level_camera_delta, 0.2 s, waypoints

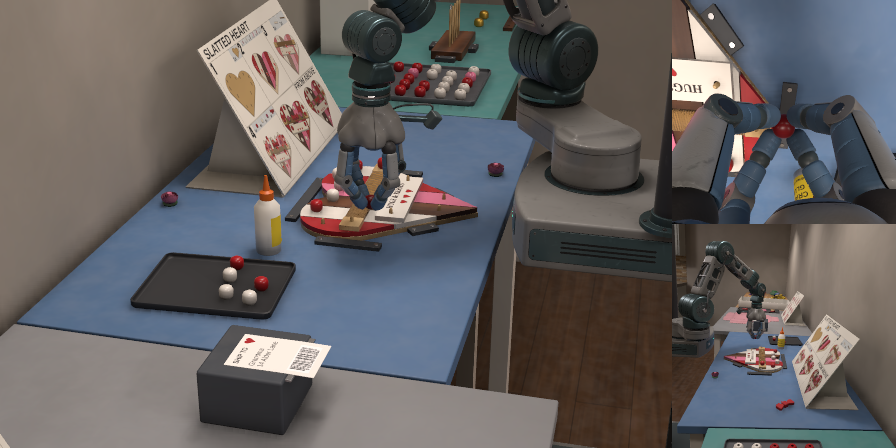R 46 694 1634, -1 100 0, -81 -1 -58, 16, tips 0 -18 157, 17 0 158, 0 17 157, -17 0 157. Base. Camera 783, -1 41 91, 100 1 0

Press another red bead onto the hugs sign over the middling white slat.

R526510552500500499485t500507497i486500493m500488494r514500493 B500500500
